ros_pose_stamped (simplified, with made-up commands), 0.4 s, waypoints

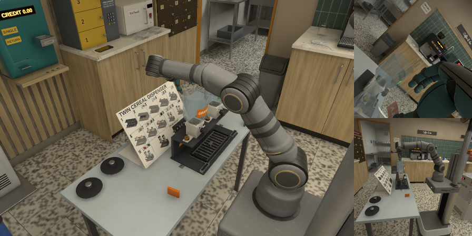R 518 -152 408, -8 -32 -94, -12 -94 33, 48, tips 13 9 104, 18 69 105, 3 70 105. Base. Camera 18 606 887, 48 -66 -57, -81 -58 -1
pose: {position: {x: 0.5183, y: -0.1519, z: 0.4077}, orientation: {x: 0.984, y: -0.067, z: -0.028, w: 0.164}}
gripper: {position: 0.0475}
thumb: {thumb_x: 0.0130, thumb_y: 0.0094, thumb_z: 0.1042}
index: {index_x: 0.0181, index_y: 0.0693, index_z: 0.1053}
middle: {middle_x: 0.0034, middle_y: 0.0697, middle_z: 0.1051}
base: {forward: 0.0000, left: 0.0000, turn_left: 0.000}

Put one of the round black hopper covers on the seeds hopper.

pose: {position: {x: 0.5159, y: -0.1531, z: 0.4082}, orientation: {x: 0.984, y: -0.067, z: -0.029, w: 0.164}}
gripper: {position: 0.0479}
thumb: {thumb_x: 0.0131, thumb_y: 0.0090, thumb_z: 0.1042}
index: {index_x: 0.0180, index_y: 0.0695, index_z: 0.1053}
middle: {middle_x: 0.0035, middle_y: 0.0699, middle_z: 0.1051}
base: {forward: 0.0226, left: 0.0116, turn_left: 0.000}
